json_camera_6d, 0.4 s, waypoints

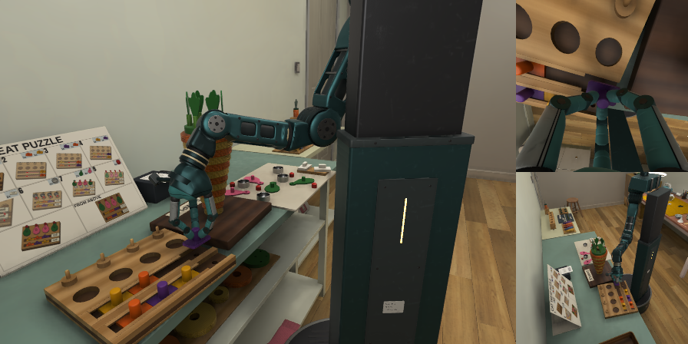R -143 135 732, 4 95 30, 74 -23 63, 13, tips 0 -14 152, 14 8 152, -12 7 152. Base. Camera 1185, -3 -95 -30
{"arm": {"position": [-0.143, 0.135, 0.732], "rotation": [-0.672, -0.199, 0.713, 0.740, -0.233, 0.631], "gripper": 0.013, "thumb": [0.000, -0.014, 0.152], "index": [0.014, 0.008, 0.152], "middle": [-0.012, 0.007, 0.152]}, "base": [0.000, 0.000, 0.000]}

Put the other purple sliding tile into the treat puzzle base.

{"arm": {"position": [-0.143, 0.140, 0.734], "rotation": [-0.671, -0.205, 0.713, 0.741, -0.228, 0.632], "gripper": 0.000, "thumb": [0.000, -0.003, 0.147], "index": [0.000, 0.000, 0.144], "middle": [0.003, -0.002, 0.144]}, "base": [0.000, 0.000, 0.000]}
